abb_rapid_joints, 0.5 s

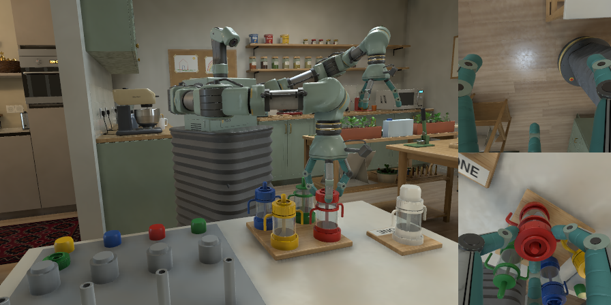R joints 88 24 -88 61 -127 109 -61, 632 -194 133, 0 0 -100, -46 -89 0, 49, tips 0 -31 146, 29 17 146, -28 17 146. L joints 118 47 -101 81 -119 129 -103, 526 340 336, 0 0 -100, 0 -100 0, 142, tips 0 82 147, 71 -41 147, -71 -41 147. Torso joints 318. Base. Camera 1006 -870 373, -72 67 -17, 68 73 -4
T_ROB_R: MoveAbsJ [88.3,24.1,-88.2,61.3,-127.3,109.2,-60.7], vmax, fine, tool0;
T_ROB_R: g_MoveTo 49.0;
T_ROB_R: Set_thumb [0.0,-31.5,145.8];
T_ROB_R: Set_index [28.8,16.5,145.6];
T_ROB_R: Set_middle [-28.4,16.6,145.8];
T_ROB_L: MoveAbsJ [118.3,47.2,-101.0,80.8,-118.9,128.7,-102.5], vmax, fine, tool0;
T_ROB_L: g_MoveTo 142.1;
T_ROB_L: Set_thumb [0.0,82.0,146.6];
T_ROB_L: Set_index [71.1,-41.0,146.5];
T_ROB_L: Set_middle [-71.1,-41.0,146.5];
Set_torso [318.0];
Set_base [0.0,0.0,0.0];

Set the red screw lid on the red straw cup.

T_ROB_R: MoveAbsJ [86.9,23.8,-88.1,60.7,-127.5,107.8,-60.3], vmax, fine, tool0;
T_ROB_R: g_MoveTo 34.2;
T_ROB_R: Set_thumb [0.0,-12.7,138.7];
T_ROB_R: Set_index [3.2,2.7,133.8];
T_ROB_R: Set_middle [-2.9,1.8,133.9];
T_ROB_L: MoveAbsJ [118.2,47.1,-101.1,80.6,-118.9,128.7,-102.6], vmax, fine, tool0;
